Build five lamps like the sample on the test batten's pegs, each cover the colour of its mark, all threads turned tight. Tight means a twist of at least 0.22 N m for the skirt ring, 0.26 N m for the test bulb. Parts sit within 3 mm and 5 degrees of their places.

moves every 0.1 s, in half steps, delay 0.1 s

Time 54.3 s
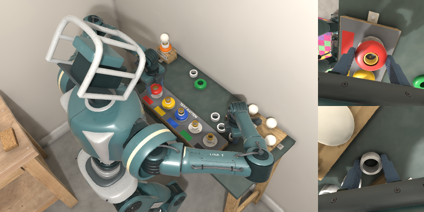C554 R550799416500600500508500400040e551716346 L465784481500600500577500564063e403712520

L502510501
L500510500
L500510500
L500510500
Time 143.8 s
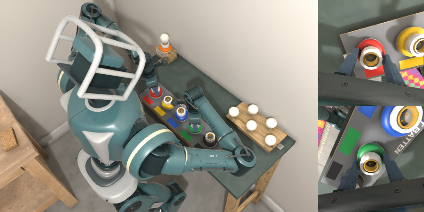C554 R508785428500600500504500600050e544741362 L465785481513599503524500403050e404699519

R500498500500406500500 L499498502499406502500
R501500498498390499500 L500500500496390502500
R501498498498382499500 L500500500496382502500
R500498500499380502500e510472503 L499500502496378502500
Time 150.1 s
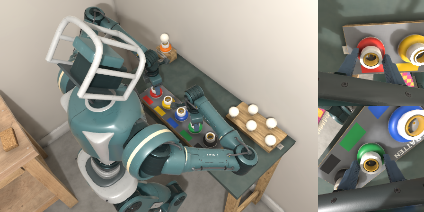C554 R508785428500600500478500598050e545739362 L465785481500600500549500413050e407702519

R500500500499380502500 L500500500498378499500
R500500500500380500500 L500500500500378500500
R500500500500380500500 L500500500500380500500
R500498500498380499500 L500500500500380500500
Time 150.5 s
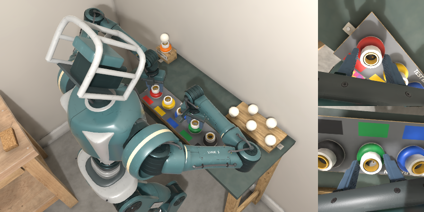C554 R508785428500600500411500546050e546733362 L465785480500600500598500482050e407704520

R500500500498378499500 L500500500498378499500e498508499
R500500500499378502500 L500500500498378499500
R500500500499380502500 L500500500500380500500
R500500500500380500500 L500500500500380500500e500506500
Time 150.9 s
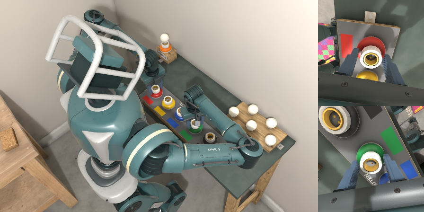C554 R508785428500600500413500450050e548728363 L465785481500600499569500572050e405707520

R500500500500380500500 L500500500500380500500
R500498500498380499500 L500500500500380500500
R500500500498380499500 L500500500500380500500
R500500500497380500500 L502500501500378500500e500506500
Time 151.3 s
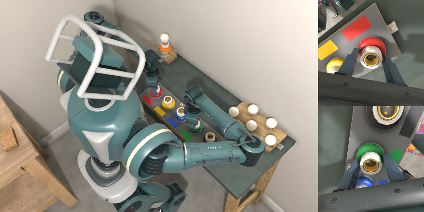C554 R508785428500600501483501401050e549724364 L465785480500600500488500599050e405709520

R500500500497380500500 L500500500498378499500
R500500500500378500500 L500500500500380497500
R500500500500378500500e503474505 L498500499500380500500e497508497
R500500500497380500500 L500500500500380500500
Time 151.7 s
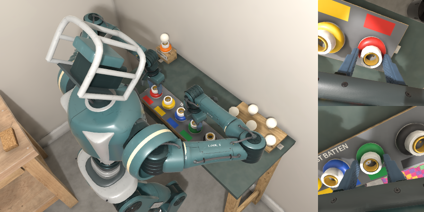C554 R508785428500600500557500418050e549721364 L465785481500600500422501563050e404710520

R500498500497388500484 L500500500500388500484
R500500500500428500500 L500502500500428500500
R500500500 L500500500500472500500
R500500500500496500500
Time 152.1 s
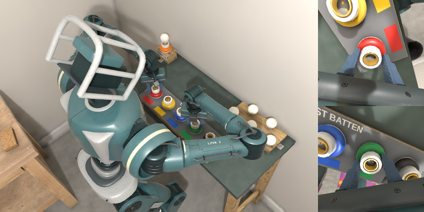C554 R508785428500600500598500478041e550717365 L465785481500600500400500494041e404712520

hold
L500500500500502500492
R500500500500500500490
L500500500500500500500
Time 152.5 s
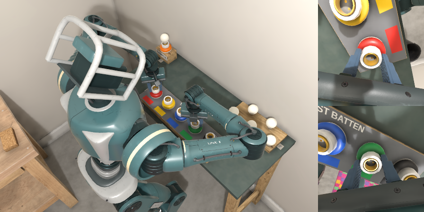C554 R508785428500600500598500480040e550717365 L465785481500600500400500492039e404712520

hold
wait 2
R500500500500540500500 L500500500500534500500e502488501
R500500500500580500500 L500500500500570500500
R500500500500604500500 L500500500500598500500
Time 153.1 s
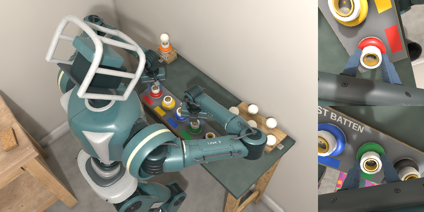C554 R508785428500600500595500470040e550718365 L465785481500600500400500501039e404711520

R500500500502614501500 L500500500500612500500
R500500500503620500500 L500500500500618500500
R500500500501620498500 L500500500502620501500e507486501
R500502500500620500500 L500500500502622501500
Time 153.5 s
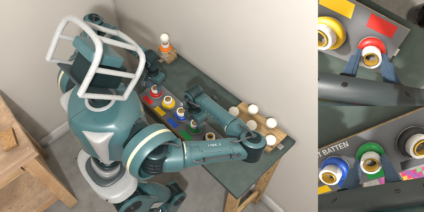C554 R508785428500600500534500406040e549722364 L465785481500600500437500578039e405709520

R500502500502622501500 L500500500500622500500
R500502500503622500500 L500500500500620500500e502492501
R500502500501620498500 L500500500500620500500
R500502500501620498500e497512500 L500500500500620500500e506488499
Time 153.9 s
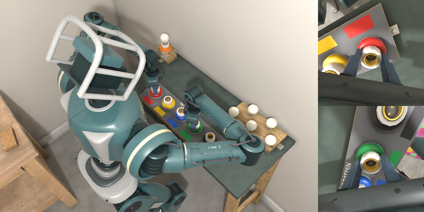C554 R508785428500600500448500414040e548726364 L465785481500600500521500598039e405707520

R500502500503620500500 L500500500500620500500
R500502500503620500500 L500500500502622501500
R502502501500620500500 L500500500503622500500e506486499
R502502501500622500500 L500500500500622500500
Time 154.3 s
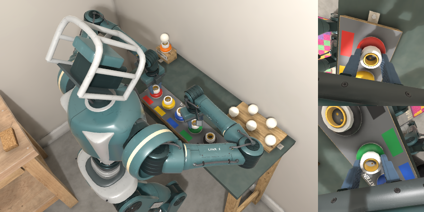C554 R508785428500600500401500485040e548730363 L465785481500600500589500546039e406705520

R500502500501622498500 L500500500500620500500
R500502500501620498500 L500500500500620500500
R500502500501620498500 L500500500502622501500e506490499
R500502500501622498500 L500500500502622501500
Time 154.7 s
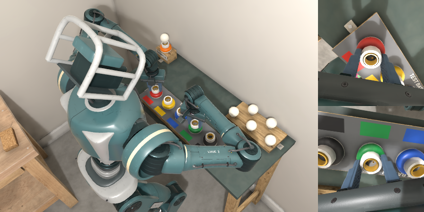C554 R508785428500600500426500567040e546735362 L465785481500600500592500461039e407703520

R501502498501622498500 L500500500500620500500
R501502498500620500500 L500500500500620500500e504490498
R501502498500612500500 L500500500500614500500
R500502500500576500500 L500500500502578501500
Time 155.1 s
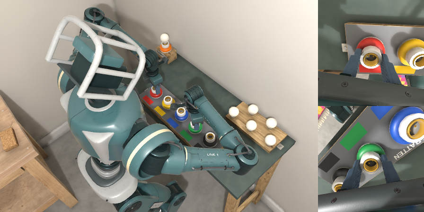C554 R508785428500600501494499600040e544739361 L465786481500600500539499408039e407702519

R500502500498536499510 L500500500500536500511
R500502500498512499500
L500500500500502500500
R500500500
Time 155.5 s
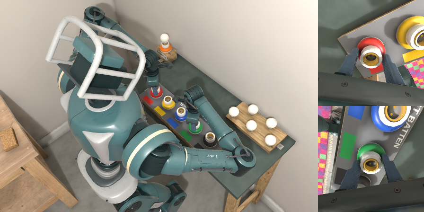C554 R508785428500600500530500595050e543742362 L465786481500600500503500400050e407701519

R500498500500494500500 L500500500500494500500
R500498500500466500500 L500500500500468500500
R500500500500434500500 L500500500500436500500e499498502
R500500500500406500500 L500500500500406500500
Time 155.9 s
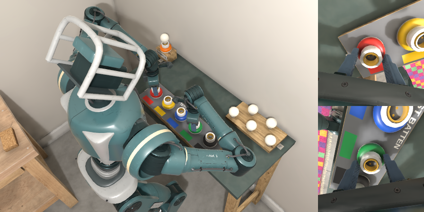C554 R508785428500600500520500598050e543741362 L465786481500600500512500401050e407702519

R500500500499390502500 L500500500500388500500
R500500500499382502500 L500500500500380500500
R500500500500380500500 L500500500498380499500e498506499
R500500500498380499500 L500500500498380499500
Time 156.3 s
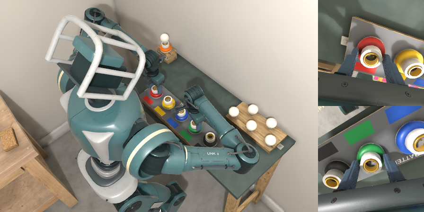C554 R508785428500600500438500579050e546735362 L465785480500600500584500446050e407703520

R500498500498380499500 L500500500500380500500
R500498500499378502500 L500500500500378500500
R500500500499378502500 L500500500500378500500e496506502
R502500501500380500500 L500500500498380499500
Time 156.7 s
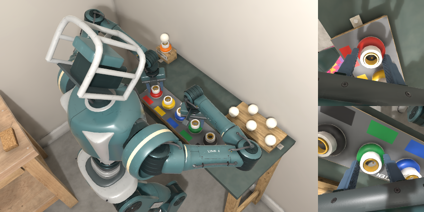C554 R508785428500600500400500502050e547731363 L465786481500600500595500531050e406705520

R500500500500380500500 L500500500498380499500
R500500500498380499500 L500500500500380500500e497510500
R500500500498380499500e506478505 L500500500500378500500
R500500500499380502500 L500500500500378500500
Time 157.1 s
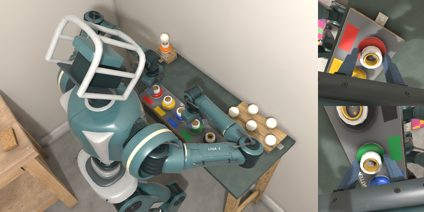C554 R508785428501600500435501424050e549726364 L465786481500600500537500593050e405707520

R500500500499380502500 L500500500500380500500
R500500500498378499500 L500502500500380500500e496506502
R500500500498378499500 L500500500500380500500
R500500500499380502500 L500500500498380499500
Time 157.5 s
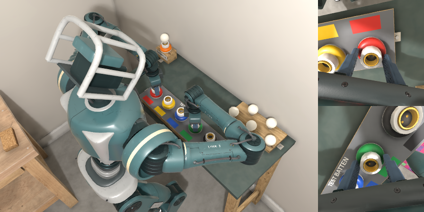C554 R508785428500600500507500400050e549723364 L465786481500600500462500592050e405709520

R500500500499380502500 L500500500498378499500
R500500500498380499500 L500500500500378500500e496504502
R500500500498388499484 L500500500500388500483
R500500500500428500500 L500500500500430500500
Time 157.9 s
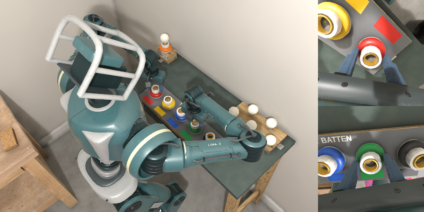C554 R508785428500600500587500450049e550719365 L465786481500600500402500518050e404711520

R500498500500472500500 L500500500500472500500
hold
R500500500
hold
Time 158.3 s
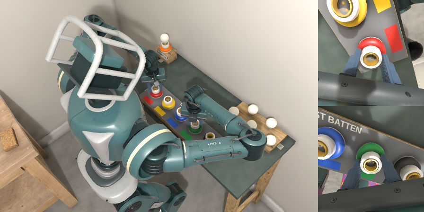C554 R508785428500600500596500470040e550719365 L465785481500600500400500497040e404711520

R500500500500500500490 L500500500500502500492
hold
hold
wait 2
R500500500500528500500 L500500500500528500500
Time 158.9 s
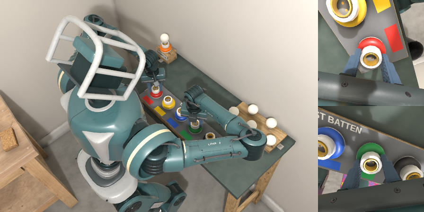C554 R508785428500600500596500471040e550719365 L465785481500600500400500498040e404711520

R500500500500560500500e500500500 L500500500500558500500
R500500500500588500500 L500500500500588500500
R500500500502606501500 L500500500502608501500
R500500500502616501500 L500500500502618501500e507486501
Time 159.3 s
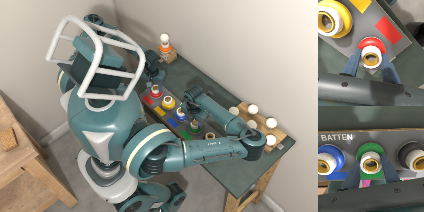C554 R508785428500600500563500422040e550720365 L465786481500600500416500554040e404710520

R500500500502620501500 L500500500500620500500
R500500500501620498500 L500500500500620500500
R500500500501620498500 L500500500500620500500
R500500500501620498500e497514497 L500500500502622501500e506488499
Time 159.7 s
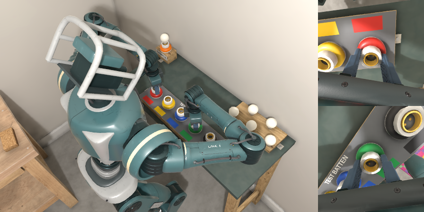C554 R508785428500600500492500400040e549723364 L465786480500600500476500597040e405709520

R500500500502618501500 L500500500501620498500
R500500500502618501500 L500500500501620498500
R500500500501620498500 L500500500500620500500e504488498
R502500501501620498500 L500500500502622501500
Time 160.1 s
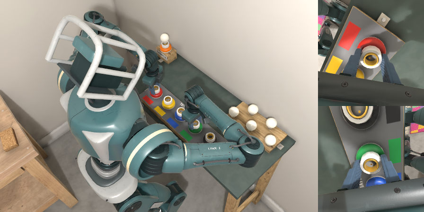C554 R508785428500600500413500451040e548728363 L465786480500600500568500573040e406706520

R502500501503618500500 L500500500502620501500
R502500501503618500500 L500500500500620500500e503488500
R500500500500620500500 L500500500500620500500
R500502500500620500500 L500500500500620500500
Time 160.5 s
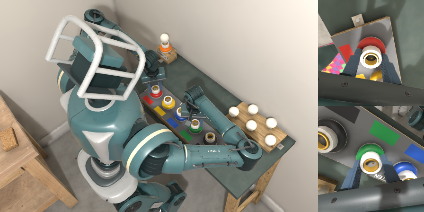C554 R508785428500600501403500525040e547732362 L465786481500600500600500505040e406705520

R500502500501620498500 L500500500502620501500
R500500500501618498500 L500500500502620501500e506486499
R501500498500618500500 L500500500500620500500
R501500498500618500500 L500500500500620500500
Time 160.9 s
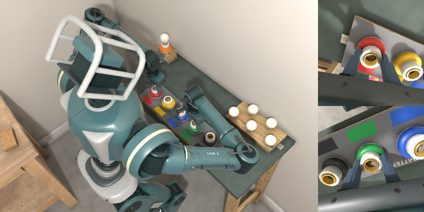C554 R508785428500600500457500590040e545737362 L465786481500600500568500426040e407703520

R501500498500616500500 L500500500500616500500
R501502498500592500500 L500500500502594501500e506490499
R500502500500566500500 L500500500502566501500
R500502500498542499500 L500500500500544500500
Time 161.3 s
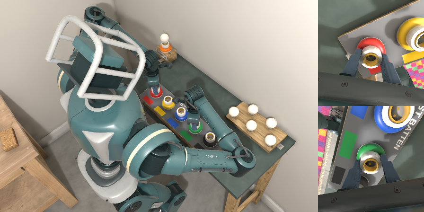C554 R509785428500600500532500595039e543743361 L465786481500600500496500400041e408701519

R500500500500528500500e500498503 L500500500500528500500
R500500500500516500500 L500500500500514500500
hold
hold
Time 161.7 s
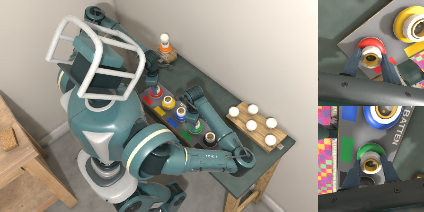C554 R508785428500600500542500591039e543743362 L465786481500600500484500401040e408701519

R500500500500504500511
hold
hold
hold
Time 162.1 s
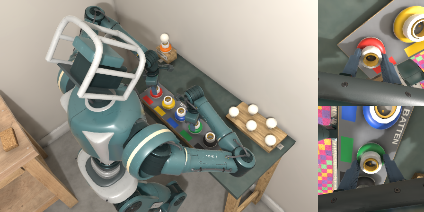C554 R508785428500600500544500590050e543743361 L465786481500600500484500401040e408701519

R500498500500498500500 L500500500500504500500
R498482499502484501500 L500500500500514500500
R500466500502464501500 L500500500500524500500
R506460502500434503500e522448505 L500500500500520500500
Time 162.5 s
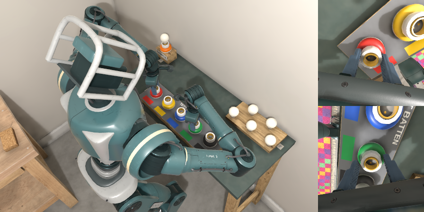C554 R508782428499600501532499595050e544741362 L465786481500600500476500403040e408701519

R515462504499408507511e524440502
R528474507499396507500
R536488507498392506500
R542494506495392506500
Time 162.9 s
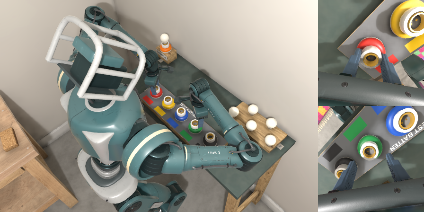C554 R512776429496600499471500596061e547732362 L465786481500600500472499404039e408701519

R545496509495392506500
R545498509496392505500
R546498507495392503500
R548498508493392502500
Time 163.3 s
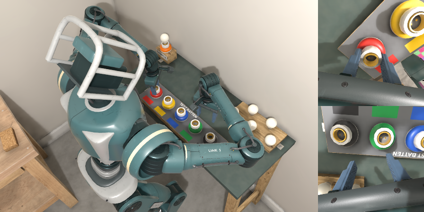C554 R523776430496600491407500538061e548726364 L465786481500600500472500404039e408701519

R546498510492392501500
R548498508493392499500
R549496510494392498500
R548496511494392498500
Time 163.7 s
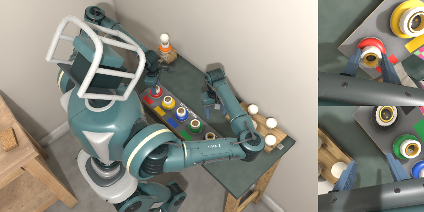C554 R533775433506599487408500461061e549722367 L465786481500600500472499404039e408701519

R548496511495392496500
R548498511495392496500
R548498514495392493500
R548498517498392493500
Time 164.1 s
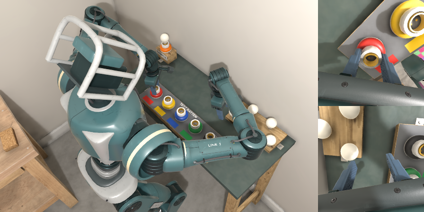C554 R542775435516598492454500411061e550719366 L465786481500600500472500404039e408701519

R547496516498392493500
R545498514499394492500
R544498516501396493500
R547496516501414496500
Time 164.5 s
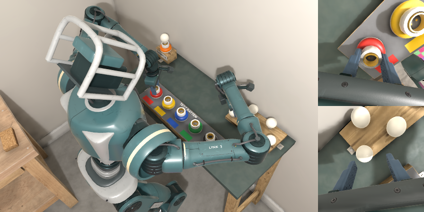C554 R553774439522597510539500408061e551715359 L465786481500600500472500404039e408701519

R554496516501438496500
R567496519501468498500
R577496520500488500500
R570496516
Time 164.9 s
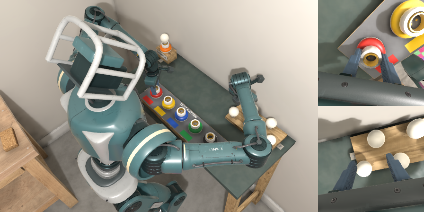C554 R567774443520597516564500423061e551715358 L465786481500600500472500404039e408701519

R552496512
R529498506
hold
hold
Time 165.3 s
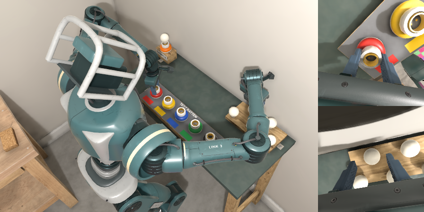C554 R574773444520597517564500423061e551715361 L465786481500600500472499404039e408701519

R499500502
R500504500 L500500500500496500500
R500524503 L500500500500474500500
R502548504 L500500500500456500511
R502564504 L500500500500464500500e500498500
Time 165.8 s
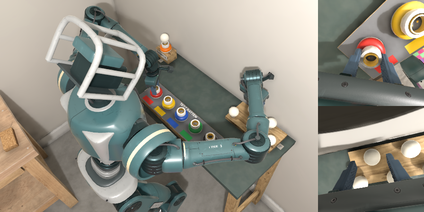C554 R575775445520597517564500423061e551715361 L465786481500600500479500402039e408701519

R504564501
R500552500
R500534500
R500514500
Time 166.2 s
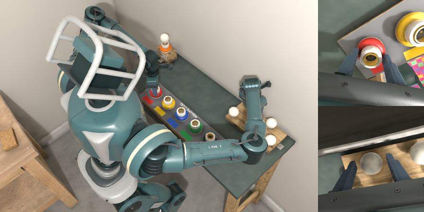C554 R575789445520597516564500423061e550722363 L465786481500600500495500400050e408701519

R500504500
hold
R500500500500500500474
hold
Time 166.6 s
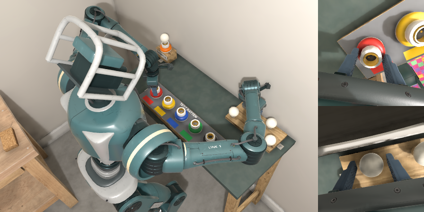C554 R575790445520597517564500423061e550722363 L465786481500600500495500400050e408701519

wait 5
R500500500500500500490
hold
hold
hold
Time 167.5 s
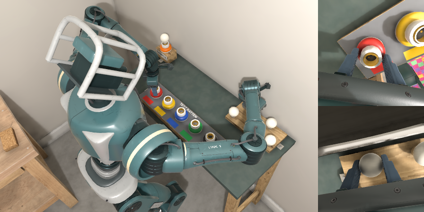C554 R575790445520597517564500423042e550722363 L465786481500600500495500400050e408701519

hold
L500500500500482500500
L501502498500462500500
L501502498500434500500
L500500500500420500483
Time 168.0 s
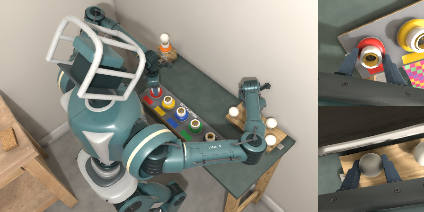C554 R575790445520597517564500423042e550722363 L465786480500600500514500401050e408701519

L500500500500444500500
L500500500500478500500
hold
L500500500500508500500
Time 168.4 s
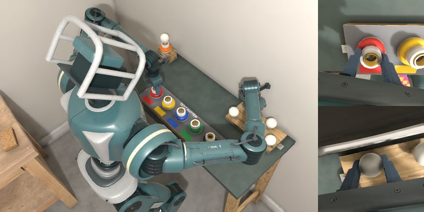C554 R575790445520597517564500423042e550722363 L465786480500600500545500411040e408703519

L500500500500548500500e503490500
L500500500500582500490
L502500501500566500500
hold
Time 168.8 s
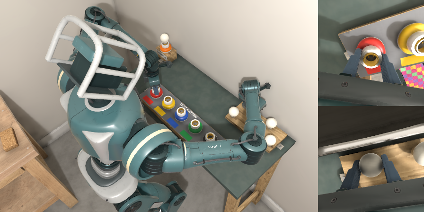C554 R575790445520597517564500423042e549722363 L465786480500600500510500401039e408701519

hold
hold
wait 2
L500500500501504498511
hold
